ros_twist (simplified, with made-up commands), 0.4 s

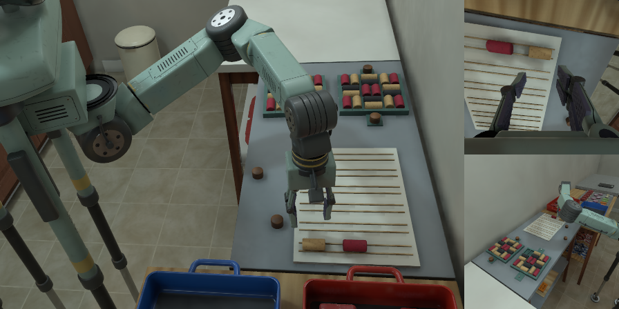R 600 -299 79, 0 1 -100, -97 24 0, 54. Base. Camera 372 -874 795, 12 74 -66, 96 -25 -11

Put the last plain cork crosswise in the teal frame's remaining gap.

twist: {linear: {x: -0.013, y: -0.073, z: -0.032}, angular: {x: -0.01, y: 0.00, z: -0.27}}
gripper: {position: 0.054}
cmd_vel: {linear: {x: 0.000, y: 0.000}, angular: {z: 0.000}}
